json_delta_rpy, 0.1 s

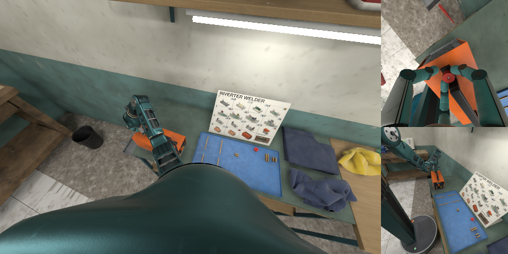R 432 382 147, 1 1 -100, 32 -95 0, 29, tips 0 -23 152, 20 12 152, -20 12 152. Base. Camera 99 14 804, 53 10 -84, 19 -98 0

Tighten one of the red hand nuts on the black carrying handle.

{"arm": {"position": {"x": 2.3, "y": 0.1, "z": -0.2}, "rotation": {"roll": -0.3, "pitch": 0.0, "yaw": -10.3}, "grip": 0.17}}
